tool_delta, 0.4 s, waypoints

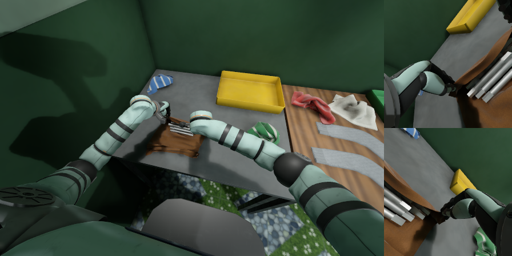R 53 539 403, 5 99 11, 35 -12 93, 0, tips 13 41 104, 19 45 106, 4 36 104. L -136 532 461, 5 99 11, -38 12 -92, 0, tips 13 -32 105, 18 -43 106, 3 -37 105. Base. Head 14 49. Camera 1381, -2 81 58, 100 2 0

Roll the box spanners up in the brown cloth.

R499491499495501497500t504531481i496475486m501491493 L502512500505500499500t505465479i497524486m502511493 B500500500 E499500
